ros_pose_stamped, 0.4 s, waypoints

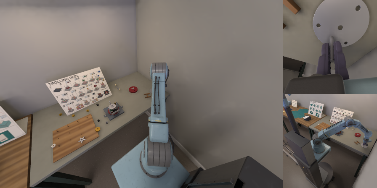R 505 -443 842, 0 0 -100, 66 -75 0, 7. Base. Camera 5 135 1512, 57 -44 -70, -61 -79 0
pose: {position: {x: 0.5054, y: -0.4435, z: 0.8416}, orientation: {x: 0.936, y: 0.352, z: 0.000, w: 0.000}}
gripper: {position: 0.0068}
base: {forward: 0.0000, left: 0.0000, turn_left: 0.000}

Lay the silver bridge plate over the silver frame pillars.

pose: {position: {x: 0.5053, y: -0.4364, z: 0.8751}, orientation: {x: 0.935, y: 0.354, z: 0.000, w: 0.000}}
gripper: {position: 0.0000}
